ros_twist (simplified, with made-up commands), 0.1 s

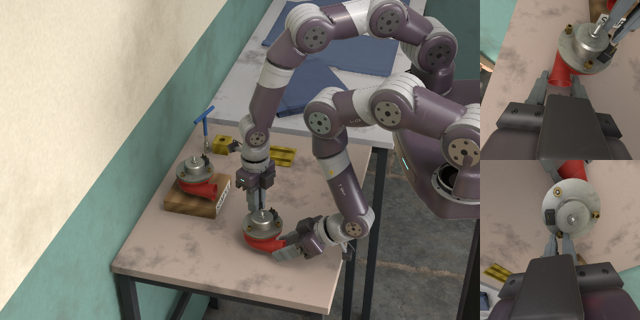R 466 -101 79, -1 1 -100, 68 73 0, 13. L 408 2 26, 74 -29 -61, -37 -93 0, 46. Base. Camera 506 1338 1269, 0 -81 -59, -100 2 -3

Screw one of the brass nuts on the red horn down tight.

right_twist: {linear: {x: -0.012, y: -0.014, z: 0.001}, angular: {x: 0.00, y: 0.02, z: -1.75}}
right_gripper: {position: 0.000}
left_twist: {linear: {x: 0.000, y: 0.000, z: 0.000}, angular: {x: 0.00, y: 0.00, z: 0.00}}
left_gripper: {position: 0.038}
cmd_vel: {linear: {x: 0.000, y: 0.000}, angular: {z: 0.00}}
